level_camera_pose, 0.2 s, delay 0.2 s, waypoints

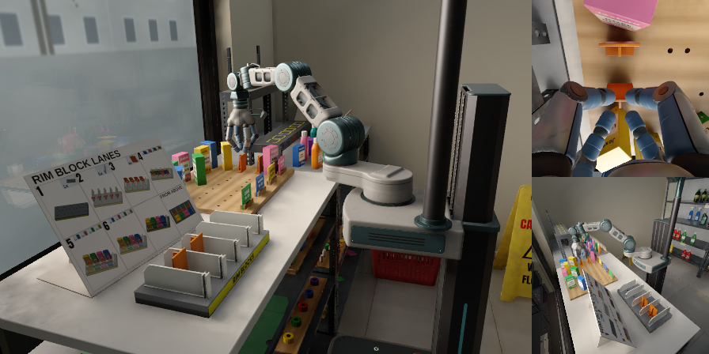R -107 407 1629, 0 100 0, -91 0 -41, 26, tips 0 -22 157, 22 0 157, 0 23 158, -23 0 158. Base. Camera 1395, -1 31 95, 100 4 0
R473602657500600500409500459026t500500500i500500500m500500500r500500500 B500500500

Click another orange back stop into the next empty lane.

R473605657500600500409500459026t500499500i501500500m500501499r500500499 B500500499
